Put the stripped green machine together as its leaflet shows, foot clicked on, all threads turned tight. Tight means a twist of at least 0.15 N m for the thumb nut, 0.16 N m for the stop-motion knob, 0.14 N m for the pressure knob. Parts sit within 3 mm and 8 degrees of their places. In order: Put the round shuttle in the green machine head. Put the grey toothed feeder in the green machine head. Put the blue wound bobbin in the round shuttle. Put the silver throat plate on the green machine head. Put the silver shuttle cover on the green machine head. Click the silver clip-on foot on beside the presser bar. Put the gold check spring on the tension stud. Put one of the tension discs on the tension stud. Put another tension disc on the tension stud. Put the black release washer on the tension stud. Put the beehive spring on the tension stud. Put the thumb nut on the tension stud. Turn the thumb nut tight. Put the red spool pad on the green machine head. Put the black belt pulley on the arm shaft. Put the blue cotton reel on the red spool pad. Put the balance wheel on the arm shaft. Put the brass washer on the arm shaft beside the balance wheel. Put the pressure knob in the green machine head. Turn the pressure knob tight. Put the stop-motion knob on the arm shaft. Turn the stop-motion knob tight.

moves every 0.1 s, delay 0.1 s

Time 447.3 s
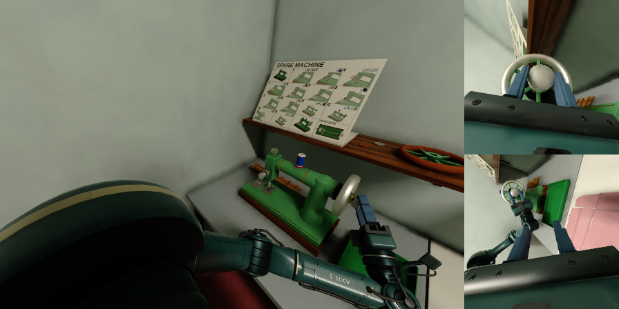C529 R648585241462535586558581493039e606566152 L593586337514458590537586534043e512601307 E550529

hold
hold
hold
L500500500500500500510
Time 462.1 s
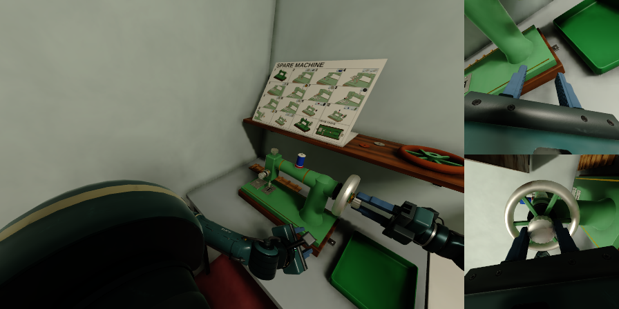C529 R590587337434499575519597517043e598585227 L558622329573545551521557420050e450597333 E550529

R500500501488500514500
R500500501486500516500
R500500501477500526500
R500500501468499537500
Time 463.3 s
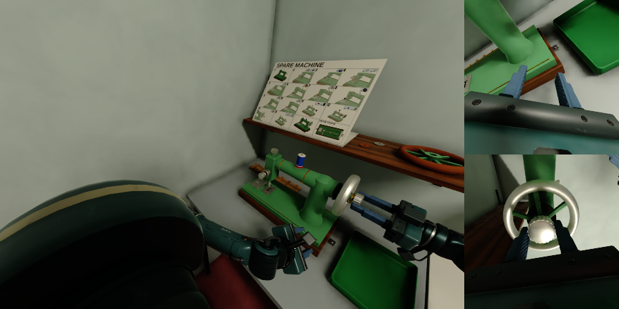C529 R590587337435498576425519436043e601580225 L558622329573545551521557420050e450597333 E550529

R500501501487499514500
R499501501486499516500
R499501501477499525500
R499501500468499536500
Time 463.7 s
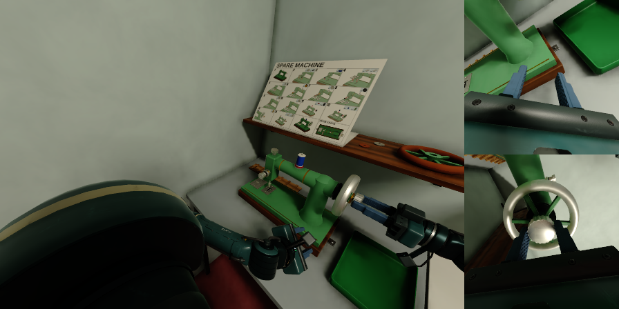C529 R590587338435498576425483436043e602579225 L558622329573545551521557420050e450597333 E550529

R499501500463498542500
R499501500464498541500
R499501500473498531500
R499501500482499521500
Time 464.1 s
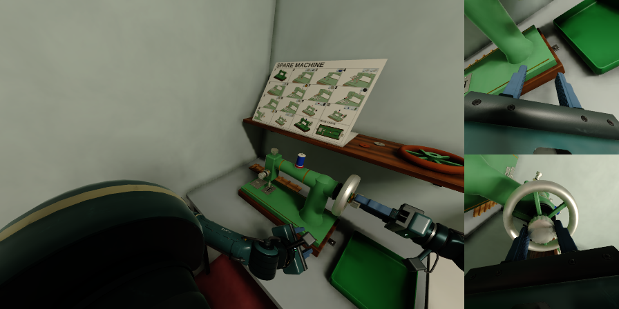C529 R591587338435499576455420461043e604575225 L558622329573545551521557420050e450597333 E550529

R499500500487499516500
R499500500488499515500
R499500500488499514500
R499500500489499514500
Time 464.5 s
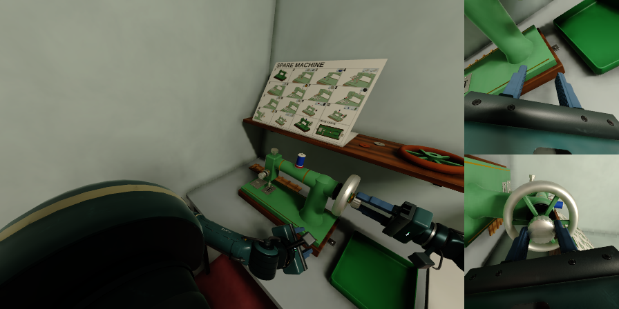C529 R591587338435499576474406476043e604574225 L558622329573545551521557420050e450597333 E550529

R499500500493499509500
hold
hold
R499500500516500483510
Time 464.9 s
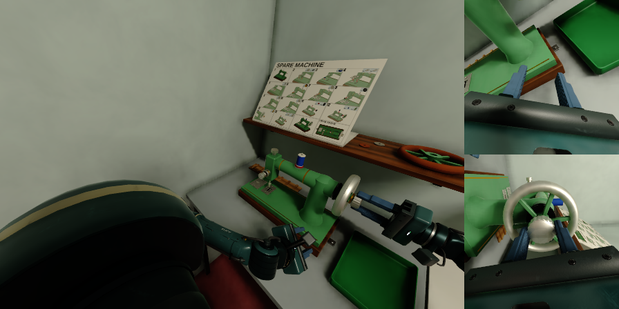C529 R591587338435499576486402487043e605573225 L558622329573545551521557420050e450597333 E550529

R499500500531500465507
R499500500537500457500
R501500500538500457500
R501500500538500457500
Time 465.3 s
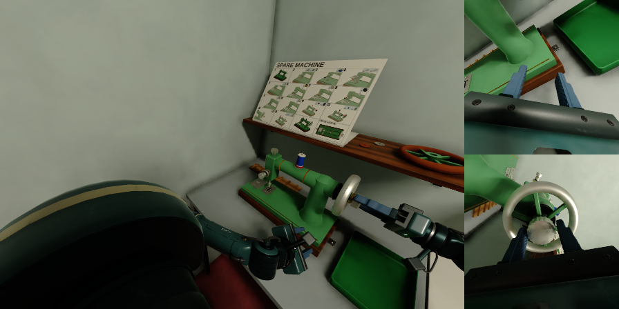C529 R590587338434499575445432451050e604575225 L558622329573545551521557420050e450597333 E550529

R500500500538501456500
R499500500538501457500
R500500500538501457500
R501500500538501457500
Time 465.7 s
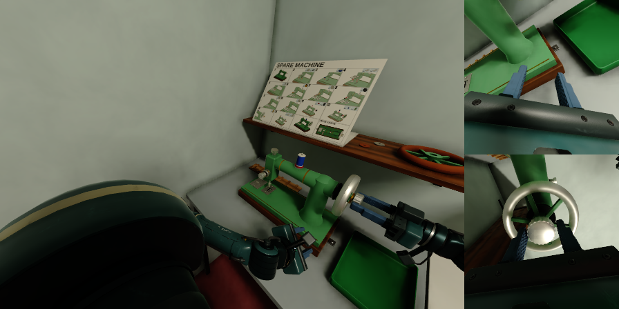C529 R590587338434499575425509434050e602579226 L558622329573545551521557420050e450597333 E550529

R500500500538501456500
R500500500537500457500
R500500500538500456500
R500500500538501457500
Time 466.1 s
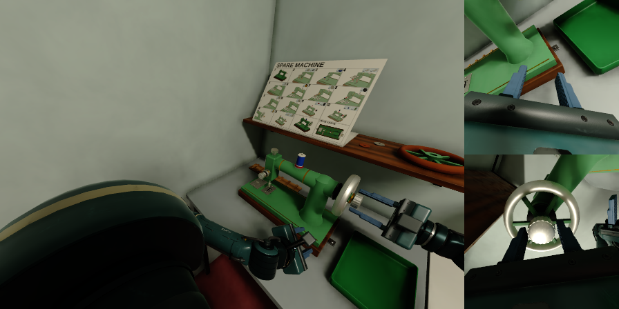C529 R590587337434499575455580461050e600582226 L558622329573545551521557420050e450597333 E550529

R500500500538501457500
R500500500537500457500
R500500500538500457500
R500501500538501458500
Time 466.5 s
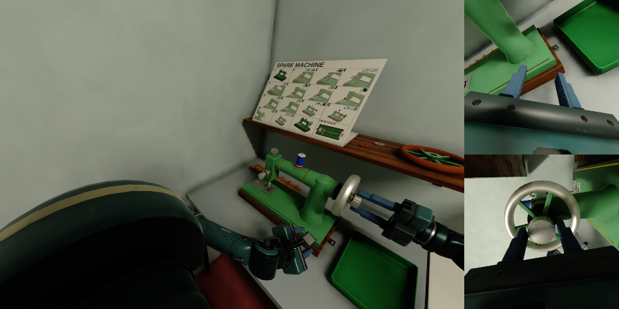C529 R590587337434499575514598513050e598584227 L558622329573545551521557420050e450597333 E550529

R500501500538501457500
R500499500538501456500
R500499500538500456500
R500500500537500457500
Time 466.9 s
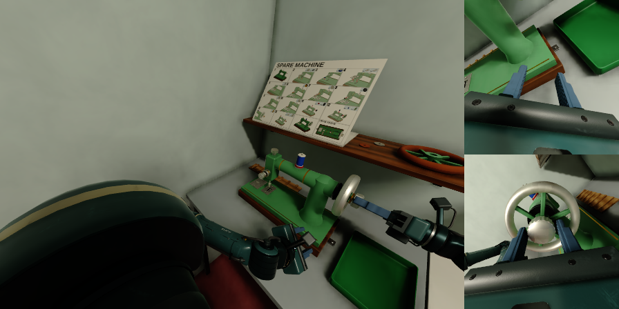C529 R590587337434499575560559554050e595587227 L558622329573545551521557420050e450597333 E550529

R500500500537501457500
R500500500538501457500
R500500500538500457500
R500501501538500457500
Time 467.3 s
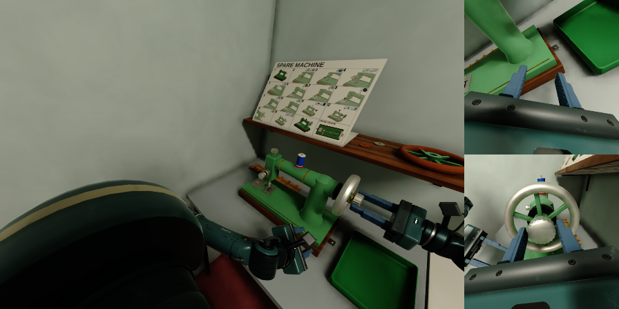C529 R590587337434499576572469562050e594589228 L558622329573545551521557420050e450597333 E550529

R500501501537500457500
R500500500537500457500
R500499500535501459487
R500500500523500474500
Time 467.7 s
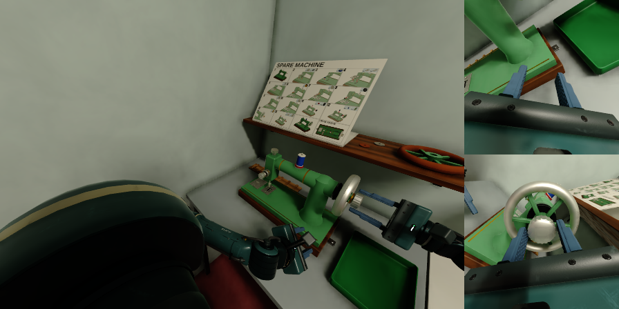C529 R590587338434499575539414533050e592589230 L558622329573545551521557420050e450597333 E550529

R500500500506500494500
R500500500486500517500
R500501500470500534500
R500500500463499542496
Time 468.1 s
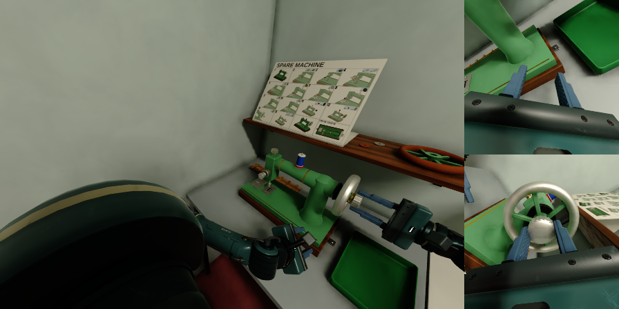C529 R590587338434499575534410528041e591590230 L558622329573545551521557420050e450597333 E550529

R500500500463499543500
R500500500462499543500
R500500500462499543500
R500500500462499544500
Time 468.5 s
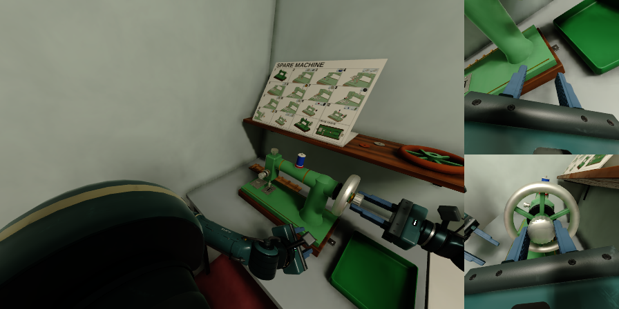C529 R590587338434499575573472563041e593589229 L558622329573545551521557420050e450597333 E550529

R500500500462499543500
R500500500462499543500
R500500500462499544500
R500500500462499544500
